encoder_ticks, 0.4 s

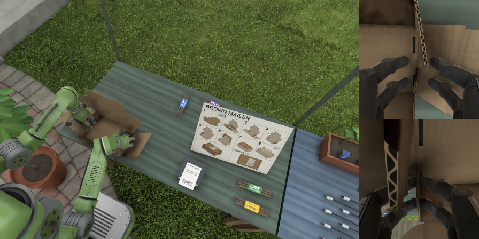R joints -15 -35 53 82 11 -77 -51, 518 -121 45, 60 -1 -80, 1 100 0, 0, tips 18 -9 144, 18 6 144, -18 7 144, -18 -8 144. L joints -9 -13 58 61 50 -134 -32, 486 131 56, 0 0 -100, 2 100 0, 28, tips 18 22 146, 18 -22 146, -18 -21 146, -18 22 146. Torso joints 788. Base. Camera 201 -523 1079, 45 17 -88, 42 -91 3
1875,1653,2648,2986,2177,1172,1464,0,18,-9,144,18,6,144,-18,7,144,-18,-8,144,1942,1897,2713,2742,2617,518,1689,28,18,22,146,18,-22,146,-18,-21,146,-18,22,146,788,0,0,2048

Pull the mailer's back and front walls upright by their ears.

1875,1655,2646,2985,2175,1175,1463,0,18,-6,143,18,0,142,-18,1,141,-18,1,140,1940,1899,2713,2740,2617,517,1692,18,18,16,146,18,-18,146,-18,-15,146,-18,16,146,788,0,0,2048
